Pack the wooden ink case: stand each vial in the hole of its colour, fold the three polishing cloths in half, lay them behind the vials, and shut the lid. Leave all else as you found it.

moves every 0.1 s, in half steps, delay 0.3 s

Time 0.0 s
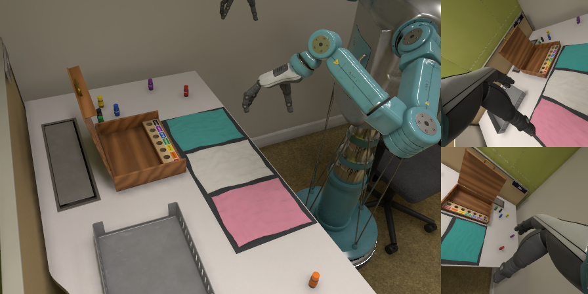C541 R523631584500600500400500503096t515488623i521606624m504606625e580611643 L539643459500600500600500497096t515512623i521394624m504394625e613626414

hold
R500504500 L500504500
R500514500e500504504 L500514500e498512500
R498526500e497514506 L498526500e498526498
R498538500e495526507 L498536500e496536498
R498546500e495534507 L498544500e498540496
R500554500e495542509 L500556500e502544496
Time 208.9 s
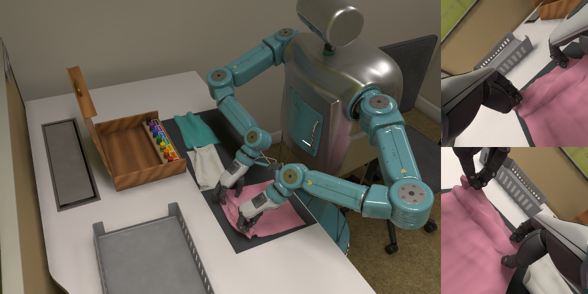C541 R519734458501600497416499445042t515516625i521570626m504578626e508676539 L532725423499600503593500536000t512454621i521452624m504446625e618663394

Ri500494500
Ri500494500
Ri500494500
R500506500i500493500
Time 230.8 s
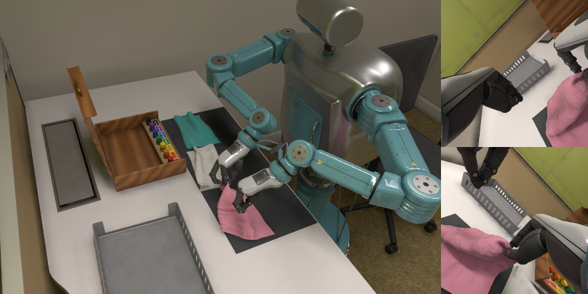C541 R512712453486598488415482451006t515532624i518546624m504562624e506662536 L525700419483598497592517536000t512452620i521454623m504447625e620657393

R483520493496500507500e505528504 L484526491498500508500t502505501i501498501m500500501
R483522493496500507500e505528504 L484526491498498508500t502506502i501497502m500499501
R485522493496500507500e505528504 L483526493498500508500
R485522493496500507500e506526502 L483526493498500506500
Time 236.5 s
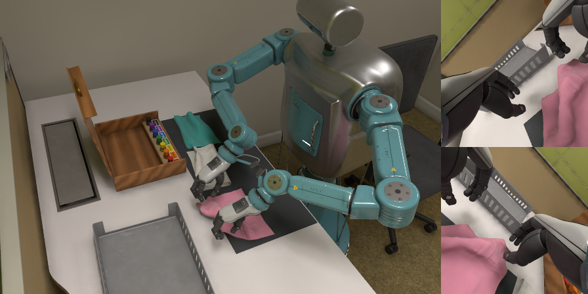C541 R500723449494600492413491451027t515526624i521568625m504567625e508670536 L515721414490600500593509536026t515474624i521433626m504433625e609662394

R498498499 L501500502502500492500
R498498499501500496500
hold
L501500498
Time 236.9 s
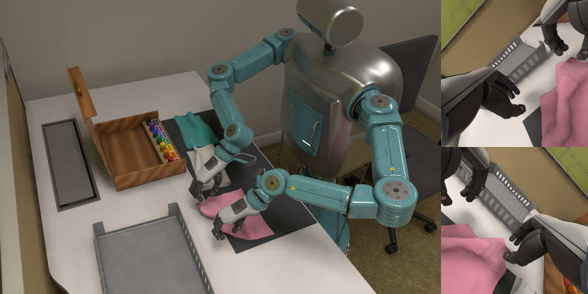C541 R499722449498600495413496451027t515526624i521568625m504567625e508669536 L516722414495600502593504536026t515474624i521433626m504433625e608662395

hold
hold
hold
B494500500
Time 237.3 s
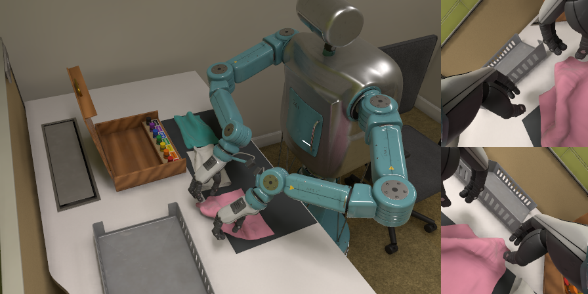C541 R499722449500600496413498451027t515526624i521568625m504567625e508669535 L516722415497600503593502536026t515474624i521433626m504433625e608662395

B480500500
R504498501 B465500500
B454500501
B450500501
B455500501
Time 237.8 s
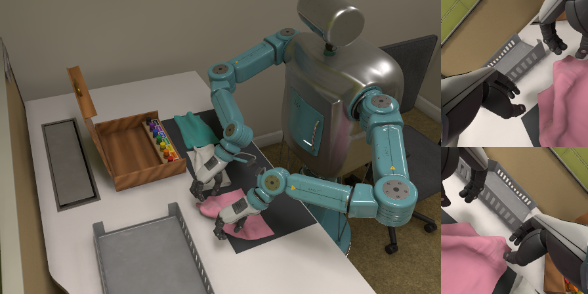C541 R502722450501600496413499451027t515526624i521568625m504568625e511669537 L519722416497600503593501536026t515474624i521433626m504433625e611662396

B467500500
B483500500
hold
hold
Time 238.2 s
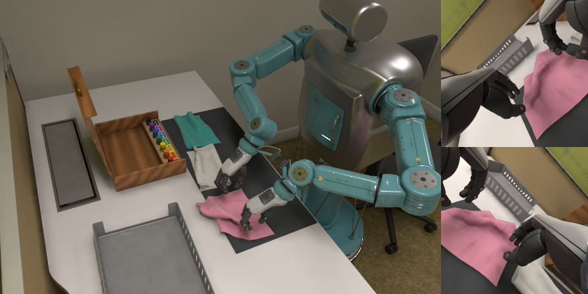C541 R521722459500600496413498451027t515526624i521568625m504568625e530669545 L538721424497600502593502537026t515474624i521433626m504433625e629662405

hold
hold
hold
hold
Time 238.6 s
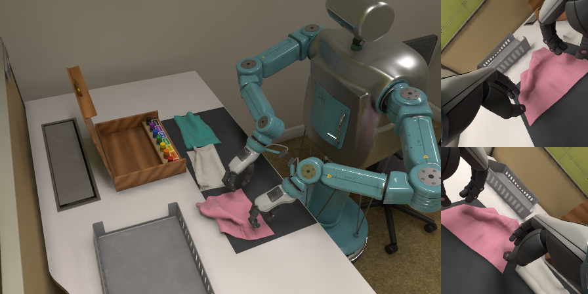C541 R525722460500600496413498451027t515526624i521568625m504568625e534669547 L542722426497600503593502537026t515474624i521433626m504433625e633662406

R501512503t500504500i500496500m500496500 L502512501t500496500i500503500m500503500
R503524503t500504499i500497499m500499499 L505524504t500493498i500506498m501503499
R501530503501500498500t500502500i500498500m500498500 L507532504501500498500t500498500i500502500m500502500
R501532503t500503500i500498500m500499500 L505532504t500495499i500504499m500502499
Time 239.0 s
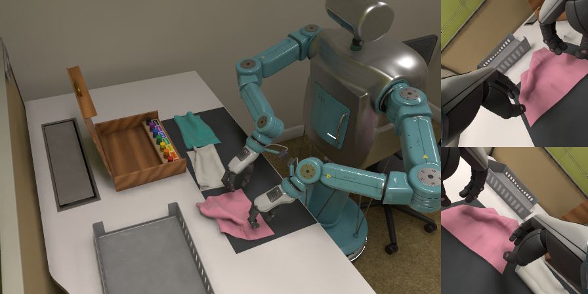C541 R525722460500600496413498451027t515526624i521568625m504568625e533669547 L542722426497600502593502537026t515474624i521433626m504433625e633662406

R501532503t500508498i500494499m500497499 L504532501t501489497i499508498m500504499
R501530503t499500500i500499500m500499500 L502530501t500499500i500501500m500501500
R499526502t500498501 L500526500500502500500t500505501i500496501m500499501
R500520500 L499520502
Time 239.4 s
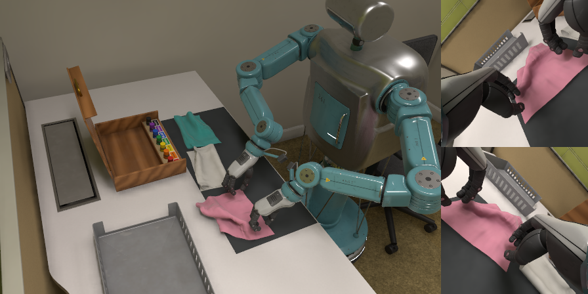C541 R525728461501600496413499451020t515530624i521565625m504565625e534671547 L543727427498600503593501537018t515469624i521437625m504436625e633664407

R500512500 L500512500t500504501
hold
hold
hold
